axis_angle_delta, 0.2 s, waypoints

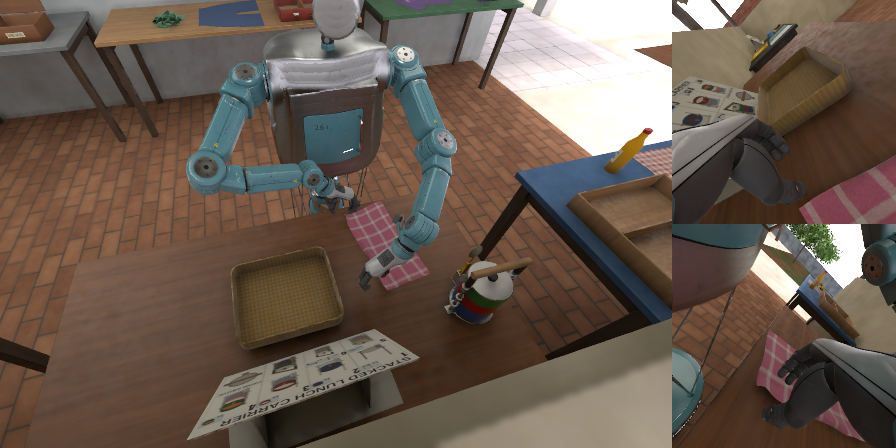R 296 -15 864, 0 0 -100, 10 99 0, 44, tips 15 17 125, 21 77 126, 4 76 126. L 584 3 865, 0 0 -100, -24 97 0, 44, tips 15 -17 124, 21 -77 125, 4 -76 125. Base. Camera 958 -230 1664, -59 17 -79, 27 96 1

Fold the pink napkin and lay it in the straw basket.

right position: 0.0 0.0 0.0; thumb: 0.0 0.0 -0.1; index: 0.0 0.0 0.0; middle: 0.0 0.0 0.0
left position: 0.0 0.0 0.0; rotation: 0.60 -0.76 -0.25 0.1; gripper: 4.4; index: 0.0 -0.1 0.0; middle: 0.0 0.0 0.0
base: 0.0 0.0 0.0
